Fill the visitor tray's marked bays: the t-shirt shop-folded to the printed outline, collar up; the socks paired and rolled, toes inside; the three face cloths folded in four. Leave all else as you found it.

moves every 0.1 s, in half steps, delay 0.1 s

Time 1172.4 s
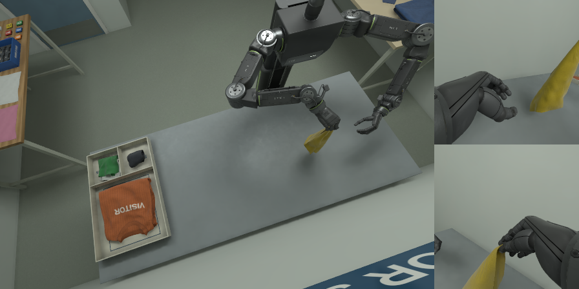C570 R618703343553584488541462417000t512535606i519543606m503542607r489538602l477540592e512692379 L675751361418556489493510599024t513479604i518442606m503442605r490442602l477441592e722683445

hold
hold
hold
hold
hold
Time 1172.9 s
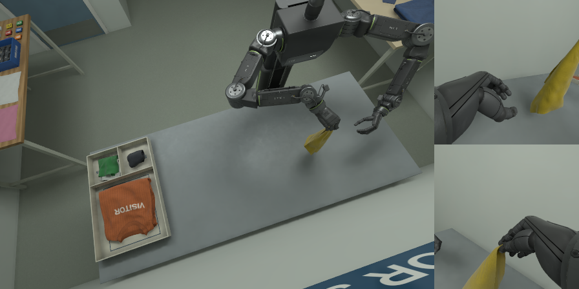C570 R618703343553584488541462417000t512535606i519543606m503542607r489538602l477540592e512692379 L675751361418556489493510599024t513479604i518442606m503442605r490442602l477441592e722683445

hold
hold
hold
R498498504500494500500
R497498506500488500500
R497498508500480500500
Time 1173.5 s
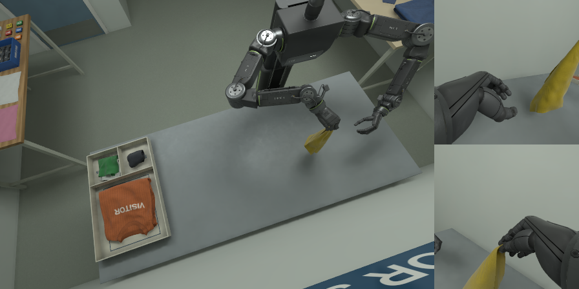C570 R618703343553584488541462417000t512535606i519543606m503542607r489538602l477540592e512692379 L675751361418556489493510599024t513479604i518442606m503442605r490442602l477441592e722683445

R497500512498474500500
R497500514498468500500
R497500514498464500500
R497498514498462500500
R497498514498462500500
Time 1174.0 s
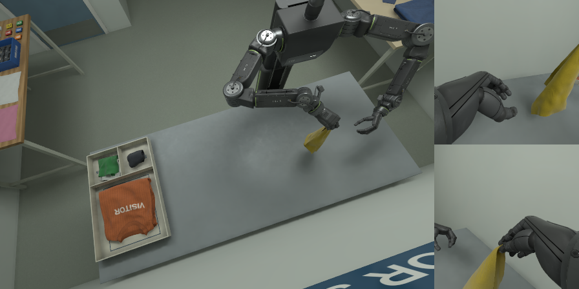C570 R618703345554584498557462427000t511535606i519543606m503542607r489538602l477540592e509691381 L675751361418556489493510599024t513479604i518442606m503442605r490442602l477441592e722683445

R497500514498462500500
R497500514498462500500
R499498514498462500500
R499498514498462500500e513508493
R499500514498462500500
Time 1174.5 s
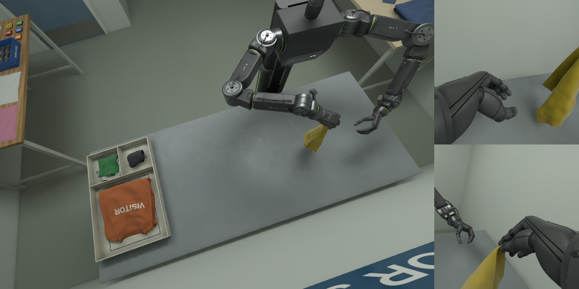C570 R618703348552585511574461445000t511535606i519543606m503543607r489538602l477540592e508690381 L675751361418556489493510599024t513479604i518442606m503442605r490442602l477441592e722683445

R500500516498462500500
R500500516498462500500
R500498516498462500500
R500498516498460498500
R500500516498460498500
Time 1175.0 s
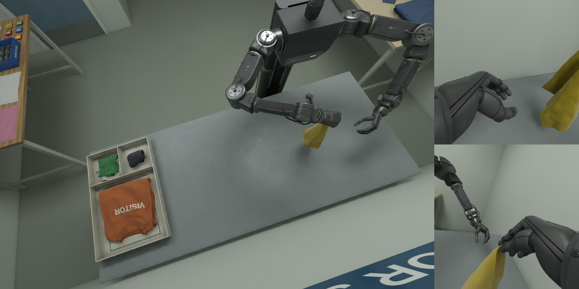C570 R618703352546585526588461471000t511535606i519542606m503543607r489538602l477540592e513694379 L675751361418556489493510599024t513479604i518442606m503442605r490442602l477441592e722683445

R500500516498462500500
R500500516496462500500
R500500516496462500500
R500500516498462500500
R500500516498462502500e545494484
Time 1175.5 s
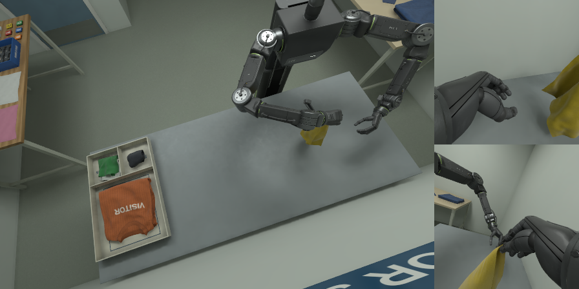C570 R618703355537586536592461499000t511535606i519542606m503543607r489538602l477540592e521697376 L675751361418556489493510599024t513479604i518442606m503442605r490442602l477441592e722683445

R500498516498462502500e547490483
R500498516498462500500e541484486
R500500516498462500500e541478486
R500500516498464500500e537466486
R502500516498468502500e533448487
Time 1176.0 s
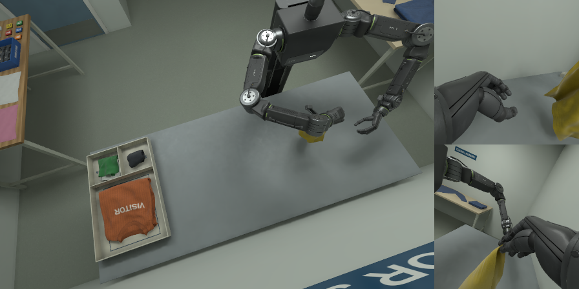C570 R618704358526586543589461523000t511535606i519542606m503543607r489538602l477540592e529695373 L675751361418556489493510599024t513479604i518442606m503442605r490442602l477441592e722683445

R499500514498474502500e521432490
R499498510498480500500e518432494 Le502502496
Re512452497
hold
hold
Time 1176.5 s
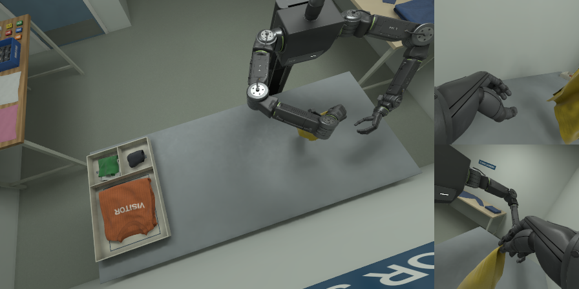C570 R618704361516587547582462543000t510535606i519542605m503544607r489538602l477540592e533683371 L675751361418556489493510599024t513479604i518442606m503442605r490442602l477441592e722683445

hold
hold
hold
hold
hold
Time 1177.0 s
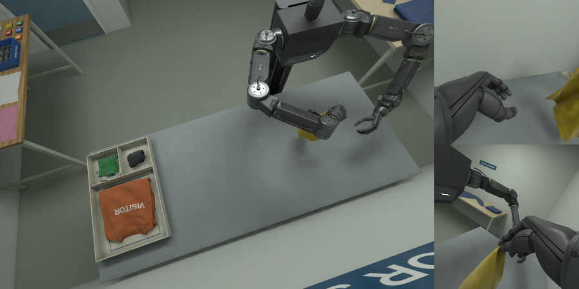C570 R618704361515587547582462543000t510535606i519542605m503544607r489538602l477540592e534682371 L675751361418556489493510599024t513479604i518442606m503442605r490442602l477441592e722684445

hold
hold
hold
hold
hold
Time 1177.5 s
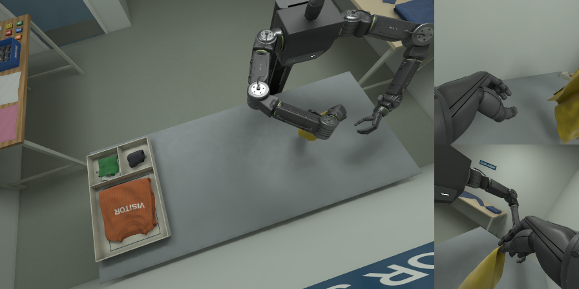C570 R618704361515587547582462543000t510535606i519542605m503544607r489538602l477540592e533682371 L675751361418556489493510599024t513479604i518442606m503442605r490442602l477441592e722684445

hold
hold
hold
hold
hold
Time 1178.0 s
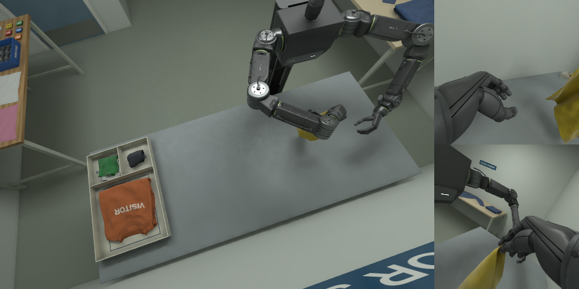C570 R618704361515587547582462543000t510535606i519542605m503544607r489538602l477540592e533682371 L675751361418556489493510599024t513479604i518442606m503442605r490442602l477441592e722684445

hold
hold
hold
hold
hold
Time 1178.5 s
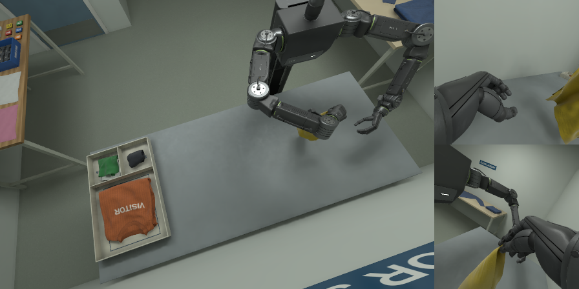C570 R618704361515587547582462543000t510535606i519542605m503544607r489538602l477540592e533682371 L675751361418556489493510599024t513479604i518442606m503442605r490442602l477441592e722684445

hold
hold
hold
hold
hold
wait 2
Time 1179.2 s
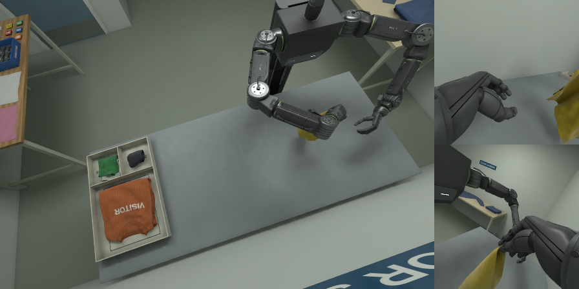C570 R618704361515587547582462543000t510535606i519542605m503544607r489538602l477540592e533682371 L675751361418556489493510599024t513479604i518442606m503442605r490442602l477441592e722684445

hold
hold
hold
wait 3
L496500500
L488500497500502504500
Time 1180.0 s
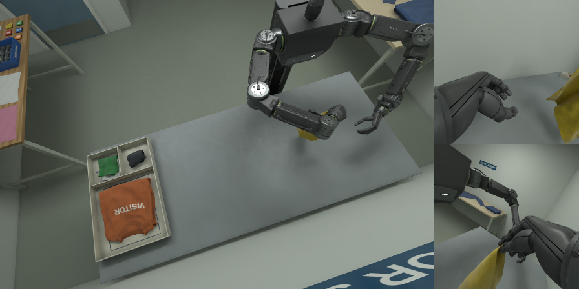C570 R618704361515587547582462543000t510535606i519542605m503544607r489538602l477540592e533682371 L675751361418556489493510599024t513479604i518442606m503442605r490442602l477441592e722684445

L477502494499502508500
Re504502498 L463504490499504514500e492528479
L452506487498506516500e488540475
L444506483498508520500e485546473
L438508482496510522500
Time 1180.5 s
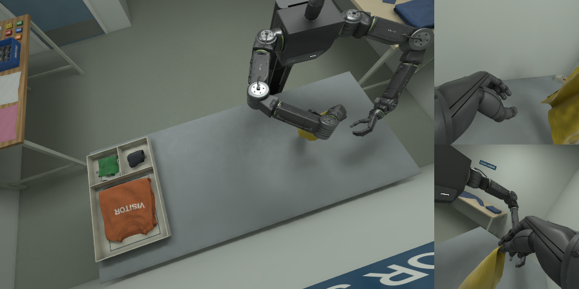C570 R618704361516587547582462543000t510535606i519542605m503544607r489538602l477540592e533682371 L668752359413549491496511599024t513479604i518442606m503442605r490442602l477441592e721687442

L434512482496510524500
L434510482497510526500
L434512482499508526500
L434512482498508524500
L434514484498508522500
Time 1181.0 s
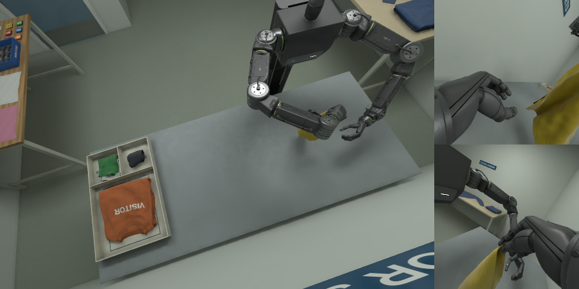C570 R618704361516587547582462543000t510535606i519542605m503544607r489538602l477540592e533682371 L654754355405531497501512599024t513479604i518442606m503442605r490442602l477441592e716697434

L434514484498508518500
L435512490497504512500
L435512496499502506500
L438512502
L442514506
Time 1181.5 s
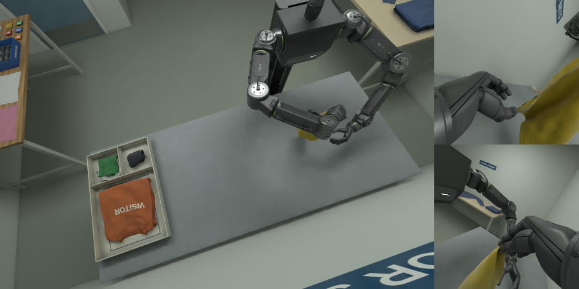C570 R618704361516587547582462543000t510535606i519542605m503544607r489538602l477540592e533682371 L640757352402521501504514599024t513479604i518442606m503442605r490442602l477441592e709706426

L450510507
L463508508e485512489
L477504506
hold
hold
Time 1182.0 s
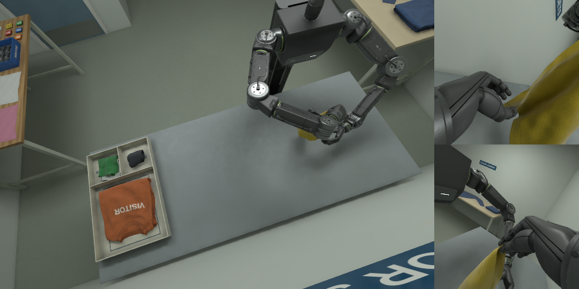C570 R618704361516587547582462543000t510535606i519542605m503544607r489538602l477540592e533682371 L631759353402521501504514599024t513479604i518442606m503442605r490442602l477441592e706710425

hold
Lt500497500i500504499m500502500r500503500l500503500
Lt500495500i500506499m500504500r500506500l500505500
Li500505500l500505500
Lt500496500i500503500m500504500r500506500l500506500
Lt500497500i500503500m500504500r500506500l500506500
Lt500497500i500504500m500504500r500506500l500506500
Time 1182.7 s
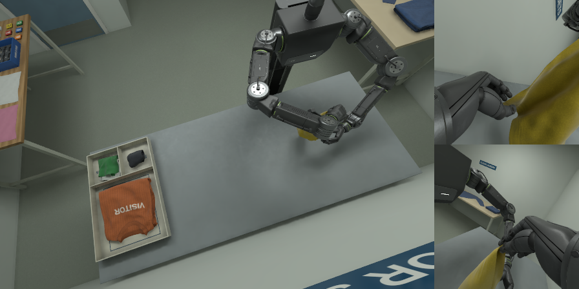C570 R618704361516587547582462543000t510535606i519542605m503544607r489538602l477540592e533682371 L631759353402521501504514599015t513474604i518447605m503446605r490448602l477446592e705710425

Lt500496500i500504500m500504500r500506500l500506500
Li500504500m500504500r500506500l500506500
Lt500496500i500505500m500504500
Lt500496500m500504500
Lt500496500i500505500m500505500
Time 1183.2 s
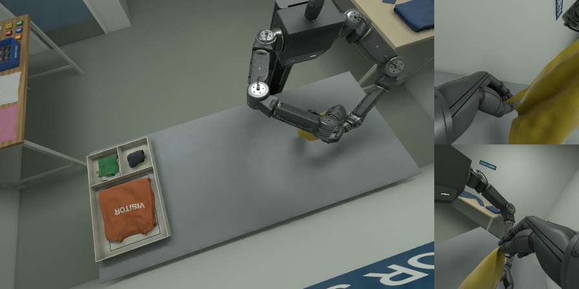C570 R618704361516587547582462543000t510535606i519542605m503544607r489538602l477540592e533682371 L631759353402521501504514599004t513470604i518453605m503452605r489457603l476455592e705710425

Lt499496500i500505499m500505500r500504500l500504500
Lt499495500i500505499m500505500
Lt500494500i500506499m500505500
Lt500493500m500505500
Lt500492498i499502499m500502499
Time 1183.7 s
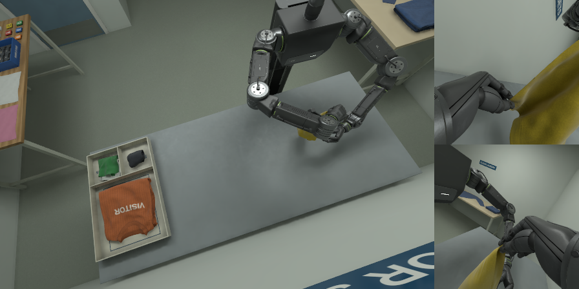C570 R618704361516587547582462543000t510535606i519542605m503544607r489538602l477540592e533682371 L631759353402521501504514599000t513467606i519457606m503458606r489461603l476459592e705710425

Lt500488496i499505498m500503498
Lt501482494i498509496m501506497
hold
Lt502482495
hold
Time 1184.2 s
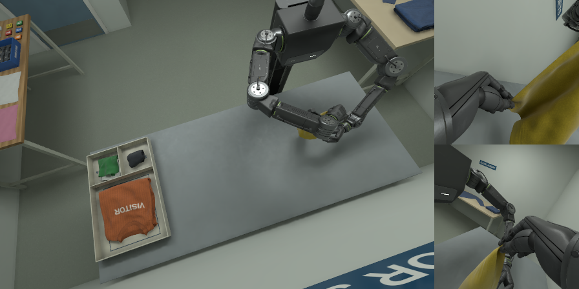C570 R618704361516587547582462543000t510535606i519542605m503544607r489538602l477540592e533682371 L631759353402521501504514599000t512466606i518458605m503460606r489462603l476460592e705710425

hold
hold
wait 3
R500502498 L510498501499498494500
R499506492498504500500 L524496500499496488500
R500512484498508498500 L540494498498494480500
